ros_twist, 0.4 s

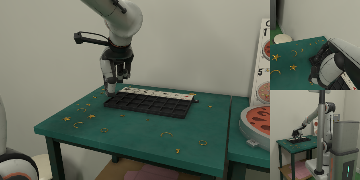R 526 158 916, -4 5 -100, 70 71 1, 10, tips 24 44 155, 25 89 157, 9 62 105, -14 57 94, -30 55 85. Base. Camera -37 -334 1198, 78 53 -34, 56 -83 -2

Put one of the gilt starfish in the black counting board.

twist: {linear: {x: -0.003, y: 0.000, z: 0.002}, angular: {x: 0.00, y: -0.01, z: 0.00}}
gripper: {position: 0.009}
thumb: {thumb_x: 0.000, thumb_y: 0.000, thumb_z: 0.000}
index: {index_x: 0.000, index_y: 0.000, index_z: 0.000}
middle: {middle_x: 0.000, middle_y: 0.000, middle_z: 0.000}
ring: {ring_x: 0.000, ring_y: 0.000, ring_z: 0.000}
little: {little_x: 0.000, little_y: 0.000, little_z: 0.000}
cmd_vel: {linear: {x: -0.134, y: 0.027}, angular: {z: 0.000}}
